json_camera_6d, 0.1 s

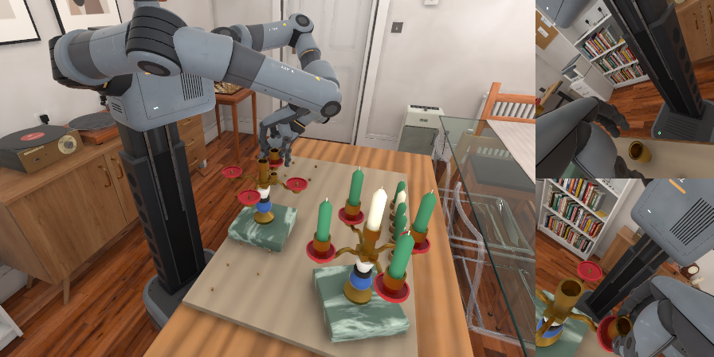R 19 -74 784, 1 85 53, -89 -23 38, 21, tips 15 27 123, 25 66 124, 6 63 123, -14 42 56. L 28 -46 976, 2 85 52, 95 -18 25, 61, tips 17 -8 124, 27 -86 124, 6 -86 124, -13 -40 66. Base. Camera 567, -1 -85 -53
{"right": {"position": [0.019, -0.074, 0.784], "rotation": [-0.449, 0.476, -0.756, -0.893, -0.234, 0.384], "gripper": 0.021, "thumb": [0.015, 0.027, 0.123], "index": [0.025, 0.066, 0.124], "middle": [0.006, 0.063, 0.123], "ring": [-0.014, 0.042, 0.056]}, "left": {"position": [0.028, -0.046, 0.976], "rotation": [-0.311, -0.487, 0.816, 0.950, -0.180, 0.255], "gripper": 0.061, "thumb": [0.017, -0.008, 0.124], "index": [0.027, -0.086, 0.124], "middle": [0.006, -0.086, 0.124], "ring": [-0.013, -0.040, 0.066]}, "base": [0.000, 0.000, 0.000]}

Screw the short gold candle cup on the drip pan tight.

{"right": {"position": [0.016, -0.072, 0.780], "rotation": [-0.793, 0.328, -0.513, -0.609, -0.418, 0.674], "gripper": 0.006, "thumb": [0.021, 0.039, 0.120], "index": [0.025, 0.061, 0.123], "middle": [0.006, 0.060, 0.123], "ring": [-0.013, 0.042, 0.056]}, "left": {"position": [0.026, -0.046, 0.975], "rotation": [-0.311, -0.488, 0.815, 0.950, -0.182, 0.254], "gripper": 0.061, "thumb": [0.017, -0.007, 0.124], "index": [0.027, -0.086, 0.124], "middle": [0.006, -0.086, 0.124], "ring": [-0.013, -0.040, 0.067]}, "base": [0.000, 0.000, 0.000]}
